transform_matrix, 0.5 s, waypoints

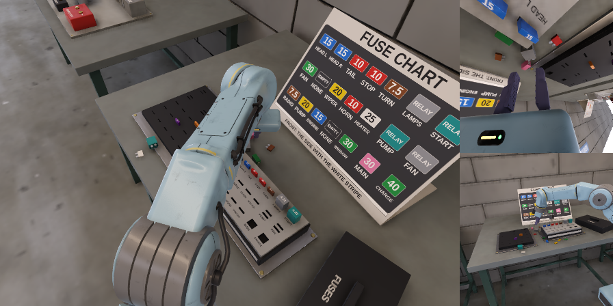R 559 445 64, 17 27 -95, -83 56 1, 29. Base. Camera 253 67 585, 37 51 -78, 82 -57 2
matrix: -0.531 -0.829 0.175 0.559 -0.783 0.559 0.273 0.445 -0.324 0.008 -0.946 0.064; gripper: 0.029
base: 0.000 0.000 0.000

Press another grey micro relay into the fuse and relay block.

matrix: -0.526 -0.831 0.179 0.559 -0.784 0.556 0.276 0.445 -0.329 0.005 -0.944 0.056
